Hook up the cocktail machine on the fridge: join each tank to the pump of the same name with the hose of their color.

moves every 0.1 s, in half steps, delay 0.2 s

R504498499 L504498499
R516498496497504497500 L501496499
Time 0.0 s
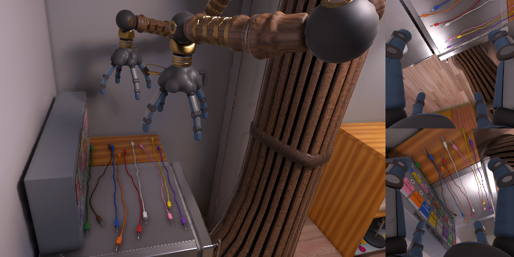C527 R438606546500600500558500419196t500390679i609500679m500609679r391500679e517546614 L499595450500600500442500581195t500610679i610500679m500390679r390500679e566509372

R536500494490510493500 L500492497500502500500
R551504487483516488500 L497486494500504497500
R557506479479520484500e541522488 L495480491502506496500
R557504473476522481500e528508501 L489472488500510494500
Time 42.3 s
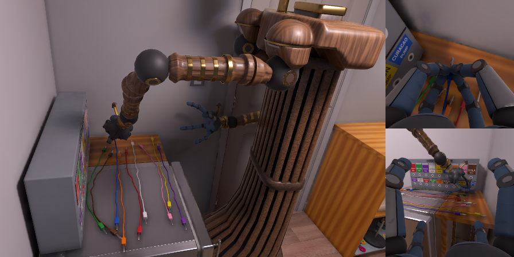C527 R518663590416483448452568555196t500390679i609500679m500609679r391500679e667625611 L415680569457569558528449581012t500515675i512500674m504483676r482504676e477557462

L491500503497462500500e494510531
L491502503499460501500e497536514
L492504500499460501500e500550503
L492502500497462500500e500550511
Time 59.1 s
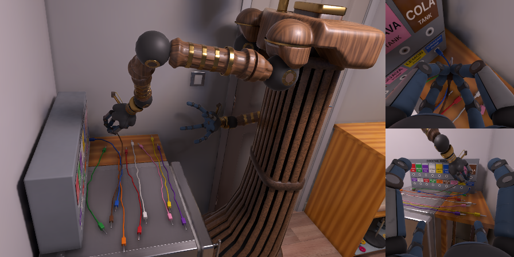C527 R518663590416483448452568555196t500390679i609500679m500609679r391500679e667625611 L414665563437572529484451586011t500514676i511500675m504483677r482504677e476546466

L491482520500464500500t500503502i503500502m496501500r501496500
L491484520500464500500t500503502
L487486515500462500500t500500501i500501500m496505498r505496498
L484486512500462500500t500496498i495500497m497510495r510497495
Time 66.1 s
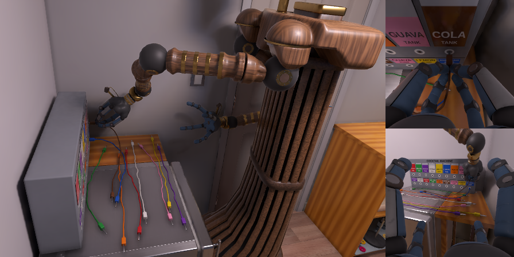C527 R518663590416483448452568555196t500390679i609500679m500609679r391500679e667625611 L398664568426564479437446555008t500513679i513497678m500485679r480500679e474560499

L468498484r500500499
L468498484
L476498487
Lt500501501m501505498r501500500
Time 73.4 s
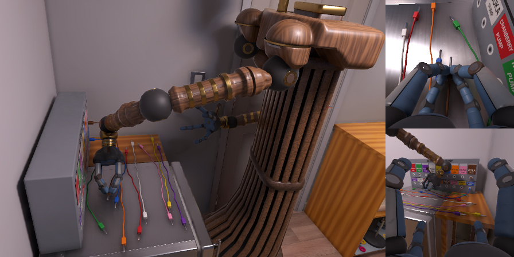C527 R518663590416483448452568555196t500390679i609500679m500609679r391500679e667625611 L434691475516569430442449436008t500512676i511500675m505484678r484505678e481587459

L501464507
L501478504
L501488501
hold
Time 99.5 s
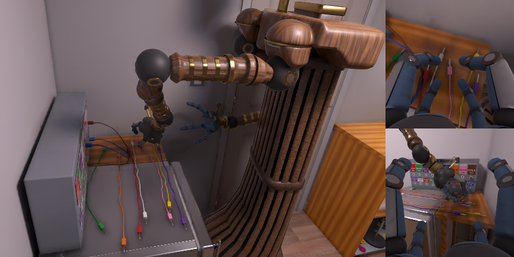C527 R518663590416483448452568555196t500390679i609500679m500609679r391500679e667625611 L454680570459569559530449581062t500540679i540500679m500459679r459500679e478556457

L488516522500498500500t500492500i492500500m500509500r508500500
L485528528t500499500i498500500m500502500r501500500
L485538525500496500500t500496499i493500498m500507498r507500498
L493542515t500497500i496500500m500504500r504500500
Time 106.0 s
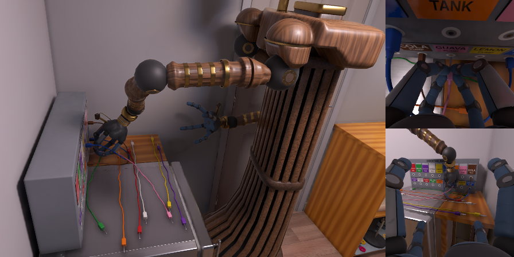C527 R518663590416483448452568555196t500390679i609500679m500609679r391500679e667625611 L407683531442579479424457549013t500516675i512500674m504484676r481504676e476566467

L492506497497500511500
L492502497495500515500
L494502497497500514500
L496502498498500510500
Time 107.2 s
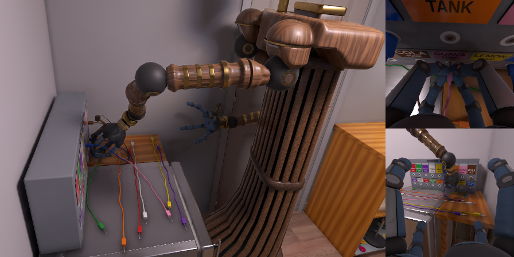C527 R518663590416483448452568555196t500390679i609500679m500609679r391500679e667625611 L403685530434572477429451551014t500516675i512500674m503483676r481503676e475569469

L497502497t500488493i483500489m497523486r523497486e503516494
L496502496t500489493i483500489m496523485r523497486e506526486
L493502496t500495497i488500493m496517490r517495490e506526486
L490502496t500495496i486500491m496520487r519495488
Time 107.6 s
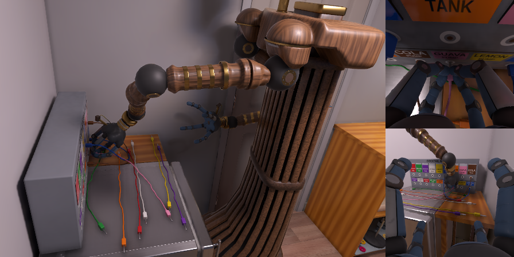C527 R518663590416483448452568555196t500390679i609500679m500609679r391500679e667625611 L403685530434572477429451551006t500511673i511500673m504485675r483505675e476571469

L492500497t500493495i484501489m497522485r521495486
L493500498
hold
Lr521494487
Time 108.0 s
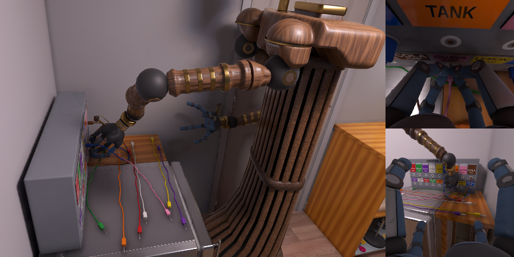C527 R518663590416483448452568555196t500390679i609500679m500609679r391500679e667625611 L401685529434572477429451551006t500511672i511499672m504485675r484505675e477573467

L496502498
Lt500494496i486501491m497520487r519496489
L496500498t500497498i493501496m498509494r509498495
Lt500501500i500500501m500499500r499500500
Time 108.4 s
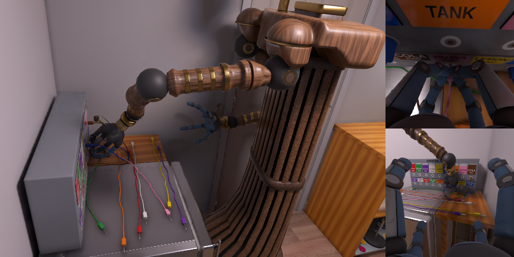C527 R518663590416483448452568555196t500390679i609500679m500609679r391500679e667625611 L401685529434571477429451551006t500510672i511499672m504485675r484505675e477574467

L497498500i501500500
L500498500m500501500
L516502502498502504500m500501500
L535508508498504510500t500508505i510501506m496495503r492495504
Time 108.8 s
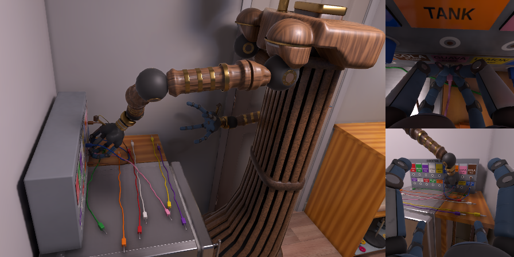C527 R518663590416483448452568555196t500390679i609500679m500609679r391500679e667625611 L401685530434572477429451551010t500512673i512499673m504482676r482505675e476573467

L549510514498506513500t500506506i506501506
L552510514498506513500t500508504i507501504m496499501r496495502
L538508511497506508500t500503501i502500500m499502499r501498500
L518502505t500500499i499500499m500504499r504500499
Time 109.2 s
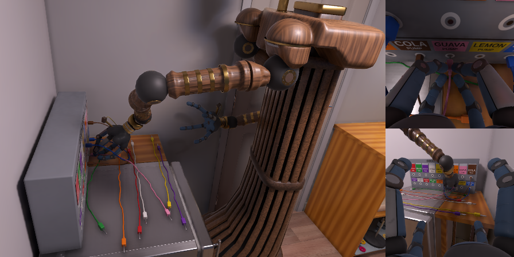C527 R518663590416483448452568555196t500390679i609500679m500609679r391500679e667625611 L408687532428566479435447554021t500519678i519500678m501479679r476501678e477575467

L503498500
Lt500498501i499500501m500501501r501500501
Lt500498501i498500501m500503501r502500501
Lt500497501i497500501m500503501r503500501
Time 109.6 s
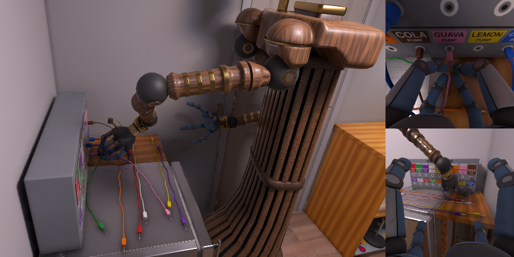C527 R518663590416483448452568555196t500390679i609500679m500609679r391500679e667625611 L411688533426564479437446556018t500520677i519500678m500482678r479500677e477577467

Lt500496500i496500500m500504500r504500500
Lt500496500m500502500r505500500
Lt500499499m500502499r501500499
L499498499t500499499i497500498m500504498r503500498
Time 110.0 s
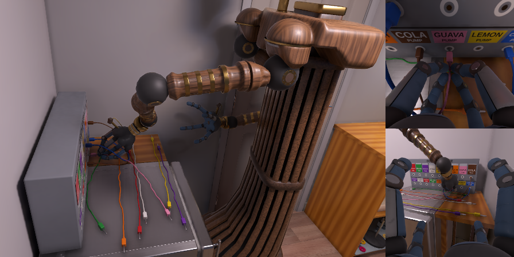C527 R518663590416483448452568555196t500390679i609500679m500609679r391500679e667625611 L411688533426564479437446556012t500516679i516500679m500485679r482500679e477577467

L490498496t500499500i499500500m500501500r502500500
L483498494t500499500i498500499m500502499r502500500
L482498492
L479498492t500501501m500502499
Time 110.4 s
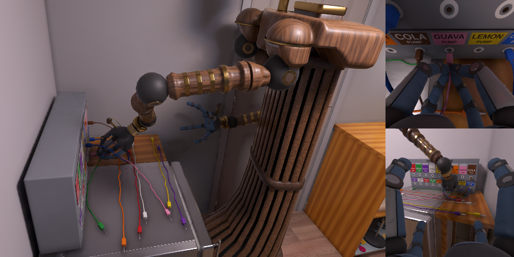C527 R518663590416483448452568555196t500390679i609500679m500609679r391500679e667625611 L410688532426564479437446556008t500514678i514500678m500487678r485500678e477577467

L473498489
L471498489t500503502
L468498486
L472498488
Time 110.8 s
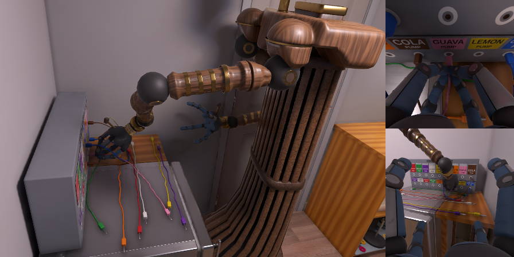C527 R518663590416483448452568555196t500390679i609500679m500609679r391500679e667625611 L407687532426565479437446556004t500510676i513497677m500486678r485500678e477577467

hold
L478500488
hold
hold
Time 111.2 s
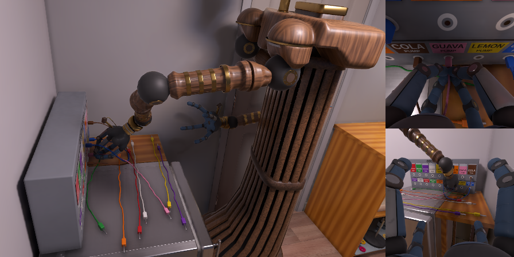C527 R518663591416483448452568555196t500390679i609500679m500609679r391500679e667625611 L405687531427565480437446556003t500508674i512494676m499485679r485499678e477577467

L500502494i501504501
L520504501t500510504i505504502m501499499r497501500
L527502505t500515504i511504502m501492500r491501501
L528496506t500514502i513502502m500488501r489500501
L525486506500504500500m500489501r491500501
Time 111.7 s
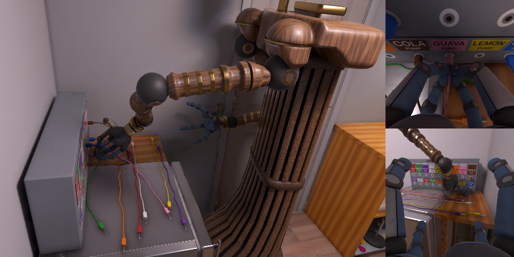C527 R517663590416483448452568555196t500390679i609500679m500609679r391500679e666625611 L407688531426564479437446556010t500515678i515498678m500485678r484500678e477577467

L527482508500512500500
L534476509500520500500i502500500
L542472512499528499500
L549472522500534497500e510478455
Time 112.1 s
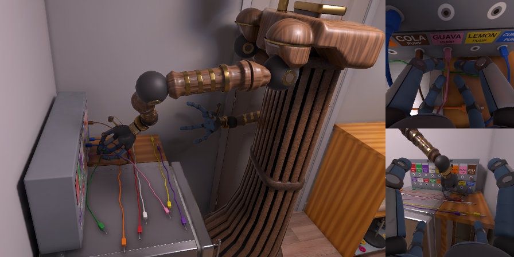C527 R518663590416483448452568555196t500390679i609500679m500609679r391500679e667625611 L413685533425564484441446559033t500526679i526500679m500474679r474500679e477575465

L552474531501536499500e514494451
L550476538501536499500e509486466
L550480541500538497500e505474479
L547484544499538499500e502470487
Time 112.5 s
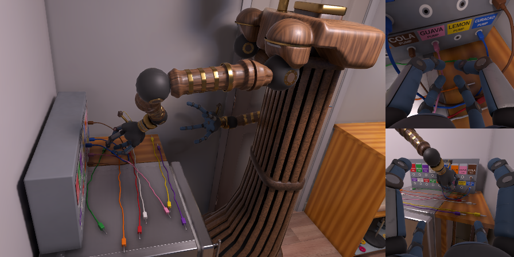C527 R518663590416483448452568555196t500390679i609500679m500609679r391500679e667625611 L424679540424565503457446573034t500527679i527500679m500473679r474500679e479570456

L547486546500538500500e500472494
L545488548501538499500
L547492546500536497500
L544490546500536497500
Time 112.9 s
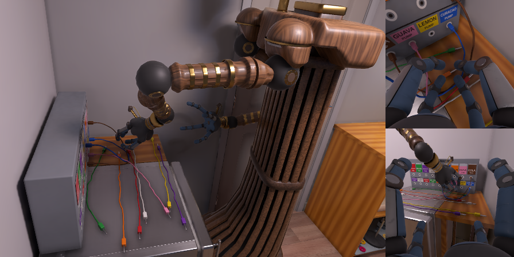C527 R518663590416483448452568555196t500390679i609500679m500609679r391500679e667625611 L434676551429566524479447582034t500527679i527500679m500473679r474500679e479564453

L544492549500538497500t500503500i503500500m500498500r497500500
L543494551500538497500t500508500i508500500m500492500r492500500
L543494551500538497500t500513500i513500500m500487500r487500500
L543494551499538499500t500511500i511500500r488500500
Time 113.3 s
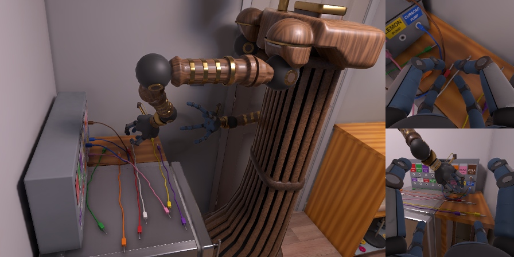C527 R518663590416483448452568555196t500390679i609500679m500609679r391500679e667625611 L444674562440567543503448585037t500528679i528500679m500472679r472500679e479559454

L543496551500538500500m500493500
L541498552500536497500r497500500
L540500551499536499500
L537504553499538499500i501500500
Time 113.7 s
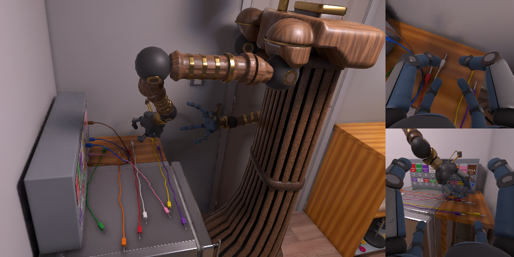C527 R518663590416483448452568555196t500390679i609500679m500609679r391500679e667625611 L454674574455568558527449582061t500541679i540500679m500460679r460500679e478555458

L534508553499538499500
L527516549499534499500
L519522540499530499500
L511522529501522499500
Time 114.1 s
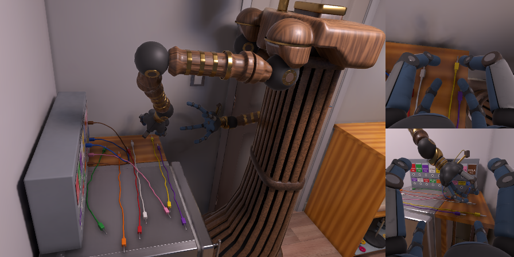C527 R518663590416483448452568555196t500390679i609500679m500609679r391500679e667625611 L462675586473569567548450572062t500541679i541500679m500460679r459500679e476552466

L502516514501514499500
L500508506
L501500501500502500500
hold
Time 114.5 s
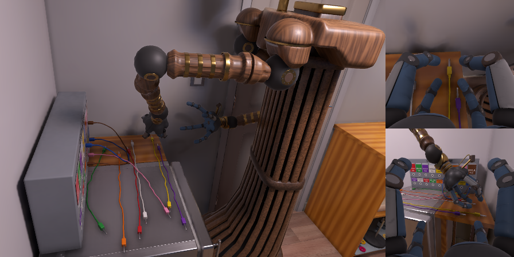C527 R518663590416483448452568555196t500390679i609500679m500609679r391500679e667625611 L464680592484570570558449564062t500541679i541500679m500460679r459500679e475556470

hold
L498506513t500497500i497500500m500503500r503500500
L495516524500498500500t500491500i492500500m500505500r508500500
L494528528500496500500t500495500i490500500m500505500r506500500
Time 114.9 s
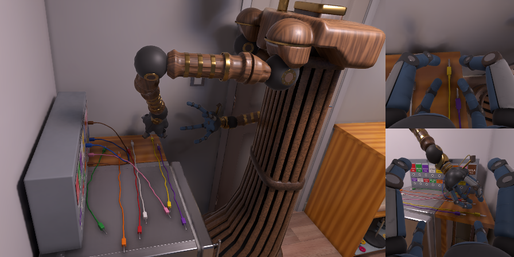C527 R518663590416483448452568555196t500390679i609500679m500609679r391500679e667625611 L464680593484570570558449564062t500541679i541500679m500460679r459500679e475556470

L495538527t500495500i495500500m500505500r505500500
L500542517501498501500t500496500i496500500m500505500r505500500
L500538506t500499499i498500499m500502499r501500499
L501528499t500496498i492500497m500506497r506500497
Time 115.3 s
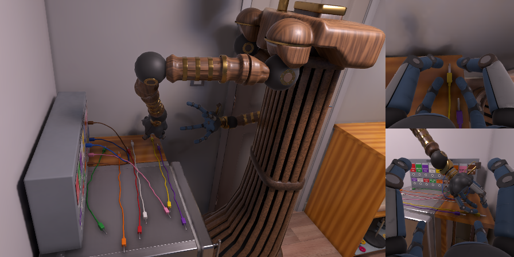C527 R518663591416483448452568555196t500390679i609500679m500609679r391500679e667625611 L462688599483570570557449565048t500533679i532500679m500466679r466500679e474562477

L503520497t500498500i498500500m500502500r502500500
L503514497t500492501i494500501m500507501r507500501
L503510497t500490501i491500501m500509501r509500501
L503508494t500488500i489500500m500511500r511500500
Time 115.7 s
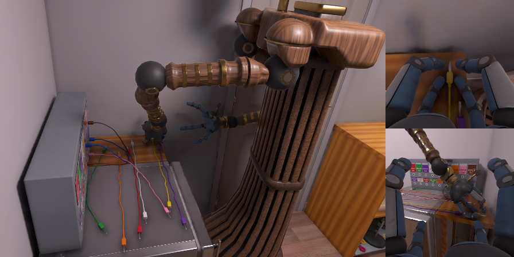C527 R518663590416483448452568555196t500390679i609500679m500609679r391500679e667625611 L462693599482569570557449565040t500530678i527500677m500470677r471500677e474570477

L503506494t500495500i494500500m500510500r510500500
Lt500495500i495500500m499499500r499499500
L503500497t500498499i497500498m498503498r503498498
Lt500496497i493500495m498507495r507498495
